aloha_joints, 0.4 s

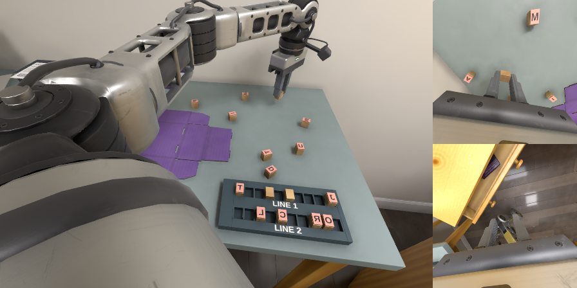R joints 93 98 -79 133 -81 100 -101, 270 -370 113, 0 0 -100, -68 -74 0, 34. L joints 89 43 -88 50 -91 91 -75, 570 397 57, 0 0 -100, -99 -15 0, 21. Torso joints 311. Base. Head 54 46. Camera 87 66 385, 41 57 -72, 81 -58 0
[1.558, 0.748, -1.535, 0.865, -1.596, 1.587, -1.309, 0.19, 1.617, 1.703, -1.380, 2.317, -1.413, 1.751, -1.769, 0.31, 0.311, 0.000, 0.000, 0.000, 0.947, 0.799]

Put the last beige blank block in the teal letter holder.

[1.620, 0.903, -1.504, 1.333, -1.562, 1.684, -0.863, 0.00, 1.618, 1.703, -1.380, 2.317, -1.412, 1.751, -1.769, 0.31, 0.311, 0.000, 0.000, 0.000, 0.946, 0.799]
